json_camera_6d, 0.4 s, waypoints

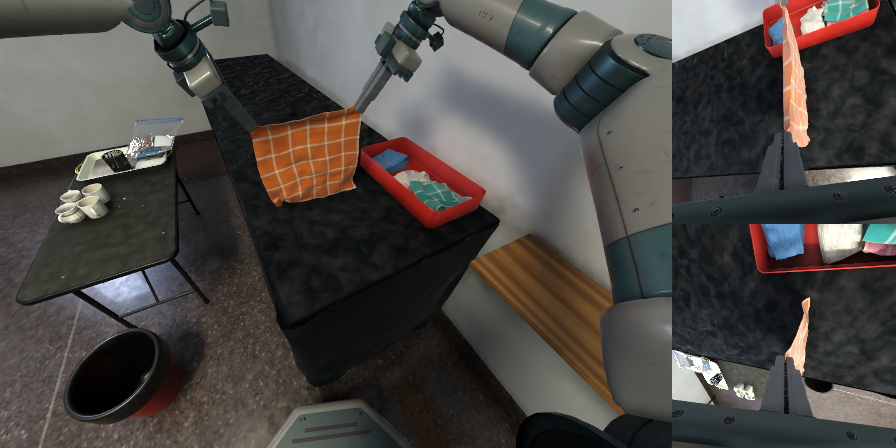R 64 -307 630, -50 50 71, 23 86 -45, 2. L -200 -232 559, 27 29 92, 47 80 -39, 2. Base. Head -6 46. Camera 522, 0 -69 -72
{"right": {"position": [0.064, -0.307, 0.630], "rotation": [0.837, 0.061, 0.543, 0.229, 0.863, -0.450], "gripper": 0.002}, "left": {"position": [-0.200, -0.232, 0.559], "rotation": [0.842, -0.533, -0.082, 0.465, 0.796, -0.387], "gripper": 0.002}, "base": [0.000, 0.000, 0.000], "head": [-0.099, 0.799]}

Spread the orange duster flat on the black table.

{"right": {"position": [0.078, -0.273, 0.619], "rotation": [0.837, 0.067, 0.542, 0.230, 0.858, -0.460], "gripper": 0.000}, "left": {"position": [-0.187, -0.198, 0.547], "rotation": [0.843, -0.532, -0.082, 0.465, 0.795, -0.389], "gripper": 0.000}, "base": [0.000, 0.000, 0.000], "head": [-0.100, 0.799]}
